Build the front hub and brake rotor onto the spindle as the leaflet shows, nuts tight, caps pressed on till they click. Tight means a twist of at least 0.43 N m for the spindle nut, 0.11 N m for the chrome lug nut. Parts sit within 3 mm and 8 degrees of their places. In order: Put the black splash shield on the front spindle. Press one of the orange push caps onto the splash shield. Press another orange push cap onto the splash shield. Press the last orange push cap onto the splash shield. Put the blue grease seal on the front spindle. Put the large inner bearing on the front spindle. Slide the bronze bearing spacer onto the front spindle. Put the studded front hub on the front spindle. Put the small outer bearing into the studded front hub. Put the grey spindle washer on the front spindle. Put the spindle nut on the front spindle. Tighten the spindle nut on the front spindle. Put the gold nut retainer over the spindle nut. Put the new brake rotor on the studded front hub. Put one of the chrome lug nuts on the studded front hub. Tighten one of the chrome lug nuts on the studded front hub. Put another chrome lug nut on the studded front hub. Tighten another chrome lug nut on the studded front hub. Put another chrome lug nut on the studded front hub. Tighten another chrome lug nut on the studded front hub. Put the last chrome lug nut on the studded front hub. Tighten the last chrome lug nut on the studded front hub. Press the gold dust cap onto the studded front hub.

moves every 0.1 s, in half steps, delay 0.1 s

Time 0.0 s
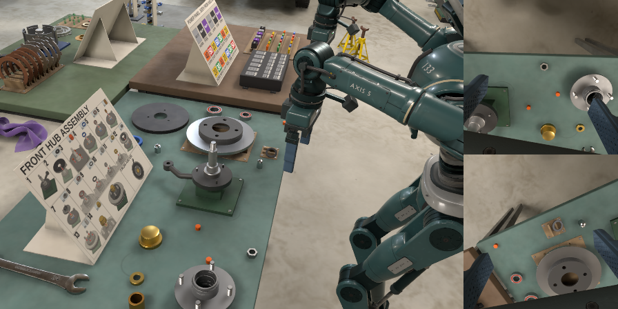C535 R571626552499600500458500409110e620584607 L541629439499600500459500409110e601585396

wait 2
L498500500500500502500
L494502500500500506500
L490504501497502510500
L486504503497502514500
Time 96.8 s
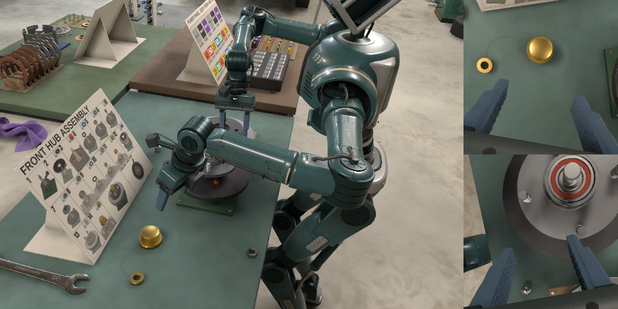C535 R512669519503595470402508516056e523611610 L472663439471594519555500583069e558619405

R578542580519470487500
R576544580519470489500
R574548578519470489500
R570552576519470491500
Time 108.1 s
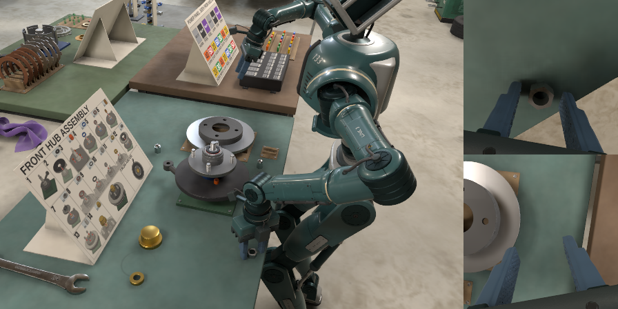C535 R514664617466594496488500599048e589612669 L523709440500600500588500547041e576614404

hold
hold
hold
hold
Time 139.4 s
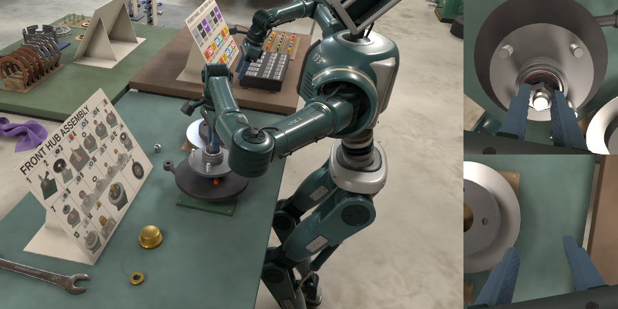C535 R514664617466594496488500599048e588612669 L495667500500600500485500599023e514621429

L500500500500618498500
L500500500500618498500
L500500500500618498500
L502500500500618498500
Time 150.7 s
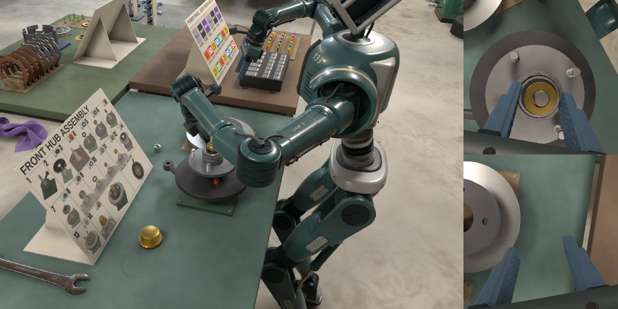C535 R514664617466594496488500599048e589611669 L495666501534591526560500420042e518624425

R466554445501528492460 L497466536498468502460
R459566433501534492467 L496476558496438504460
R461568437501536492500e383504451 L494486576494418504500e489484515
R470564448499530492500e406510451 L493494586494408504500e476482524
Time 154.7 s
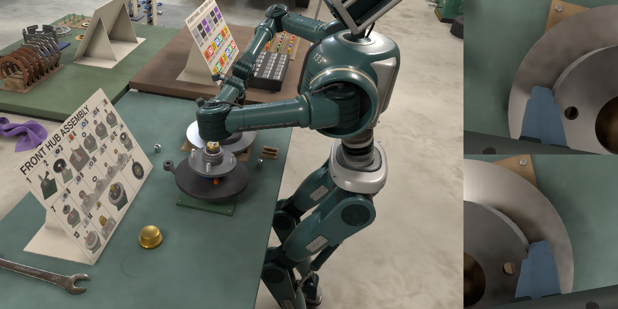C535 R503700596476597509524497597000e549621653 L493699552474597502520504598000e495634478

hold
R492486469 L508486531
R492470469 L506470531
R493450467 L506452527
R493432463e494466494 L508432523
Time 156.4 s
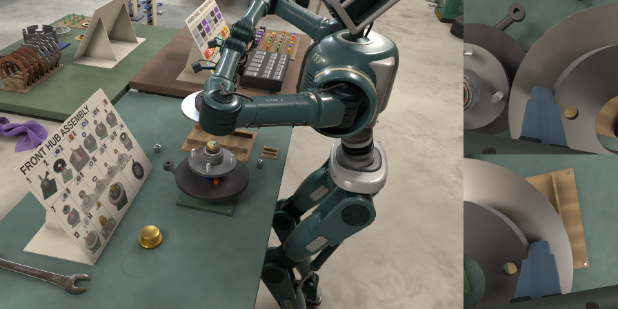C535 R500658570478597509521496598000e536597634 L491657526475597500518504598000e501613450

R492462377 L505464436e544492419
R492470375 L503472434510502501500e553494418
R494474375489496507500 L503478436
R494474373489494507500 L503478434510502503500
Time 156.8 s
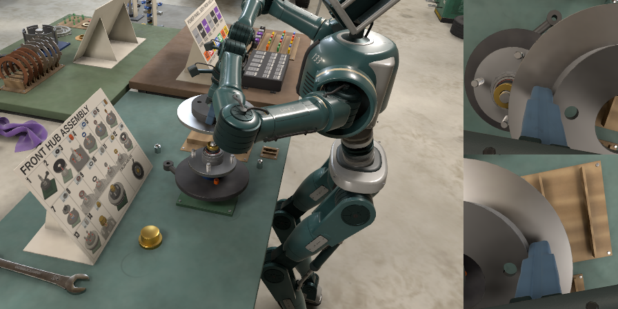C535 R498655551477597510520495598000e528595616 L490654507475597500517504599000e513614431

R494472375 L503478434
R495476377 L503480436510502501500
R497486387488496505500 L504492448
R497500404 L505506464510502501500
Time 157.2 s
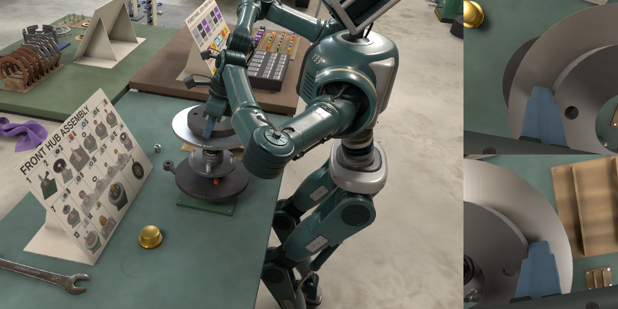C535 R496655532476597510519495598000e524595598 L489653487475597500515504599000e528616417

R500514424 L505518484
R502522442 L506524502
R503520458490496503500 L509522519
R503512466 L508514527
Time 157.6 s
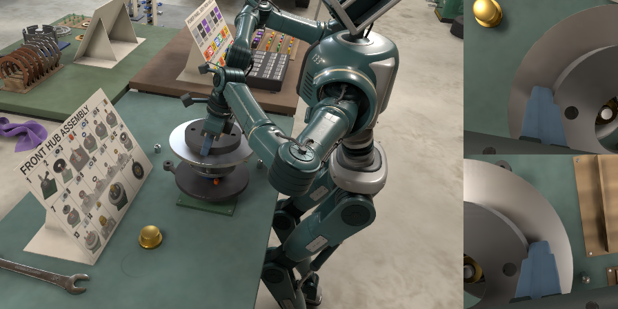C535 R495662523476597509518495598000e523600591 L489661479475597500514503599000e536619412

R504498468 L508500529
L508490529
hold
L508482529508504501500
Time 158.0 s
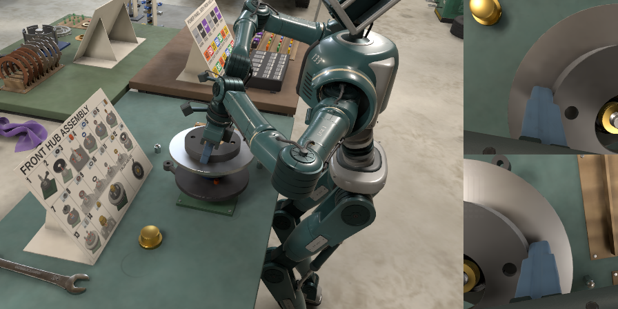C535 R495666523476597509518495598000e523601591 L489665479475597500514504599000e536620412

hold
hold
R504484468 L508492529
R505490466490498505500 L508502529510506503500
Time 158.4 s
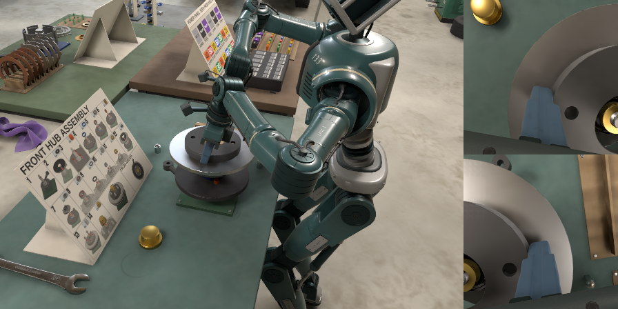C535 R495666523476597509518495598000e523601591 L489665479475597500514504599000e536620412

R507498466 L510510527
R505502466 L510508529
R504504468 L508506531
R504502470 L508504531
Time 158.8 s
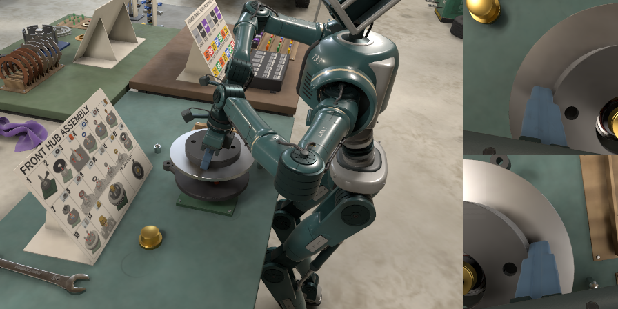C535 R495670523476597509518495598000e522603590 L489670478474597500515504599000e537621411

R504492470 L508496531
hold
hold
R502480472 L505484533
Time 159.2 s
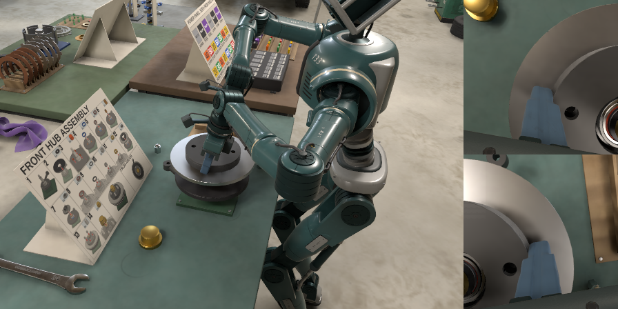C535 R496672523476597509518495598000e522604590 L489673478475597500515504599000e537621411

R500482472 L505486535
hold
hold
hold
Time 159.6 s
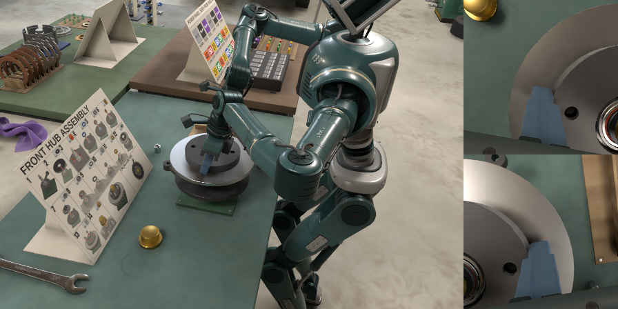C535 R495673523476597509518495598000e522604590 L489673479475597500515504599000e537621412

R504482470490498505500 L508482531510506503500
R504484470 L505482533510506505500
R504486470490498505500 L508486531
R502486470 L508488531
R502486470 L508490531
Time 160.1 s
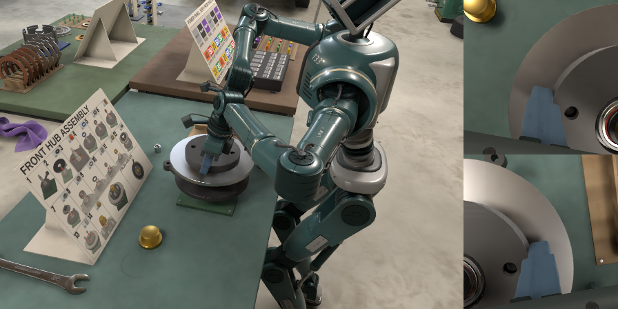C535 R496674523474596510519495598000e522605590 L489674479473596500515504599000e537621412

R502486470 L508490531
hold
hold
hold
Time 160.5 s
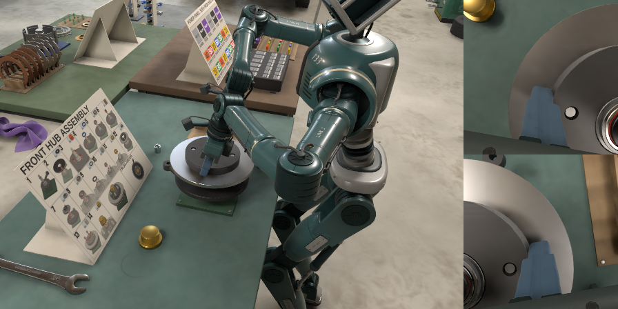C535 R496675523474596510519495598000e522605590 L489675479473596500515504599000e537622412

R502486470 L508490531
R502494470 L508498531
R502500468 L508502531
R500498468 L506500531
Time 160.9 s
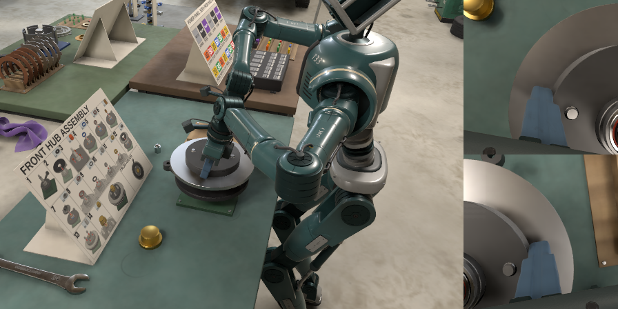C535 R495678523474596510519495598000e521607590 L489678479473596500515504599000e537622412

R502498470 L506502531
R502498470 L506502531
R502498470 L508500531
R500498470 L508502531
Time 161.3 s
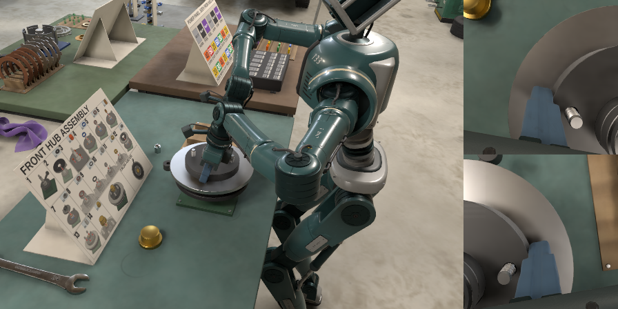C535 R495681523474596509519496598000e521608589 L489681479472596500515504599000e537623412

L508504531
hold
hold
R504498480 L507502519
R505496490 L505500508
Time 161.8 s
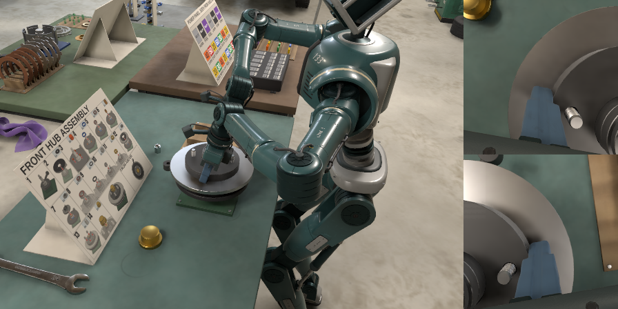C535 R495681523473596509519497598000e521608590 L488681479472596501515503599000e538623411

R506488500 L504492498
R507478511 L501482490
R505464516 L499466484
R501460516 L497460486
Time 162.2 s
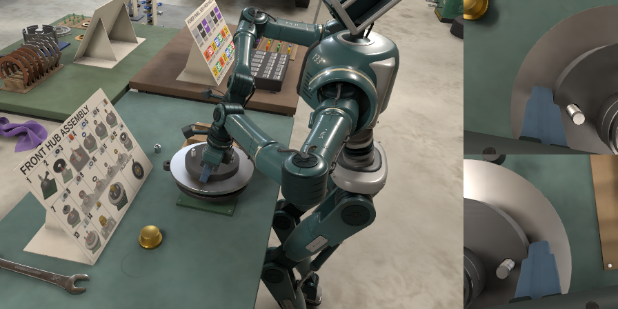C535 R497678524473596505518500598000e522606594 L489678477473596504517500598000e541622410

R501472510 L497472490
L498490496
hold
hold
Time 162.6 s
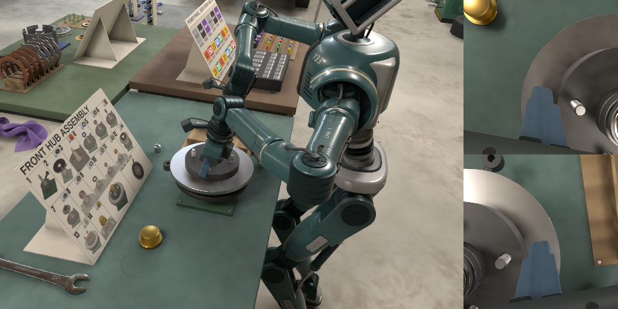C535 R497673526473596505518500598000e522604595 L488674476473596505517500599000e542621409

R504498522500498500500 L502478502500498498537
R508494547500496502500 L506454504498494496500
R512490575500492502500 L516432521498488494500
R517488594500490502500 L533428543499484492500
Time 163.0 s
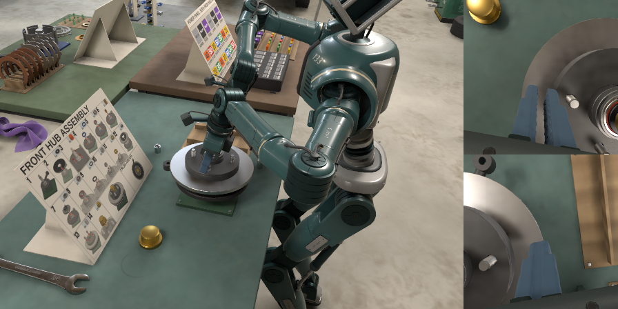C535 R498672535472596504515500599000e523602605 L490665478475597503513500599018e540620410

R518488606500490502500e532480603 L549448564499484490500e435480535
R520488610502490502500e542480608 L564474581499486490500e422478548
R520488610502490502500e552488606 L569492588499486492500e413482559
R520488608500492502500e562494607 L569500588501486492500e412484573
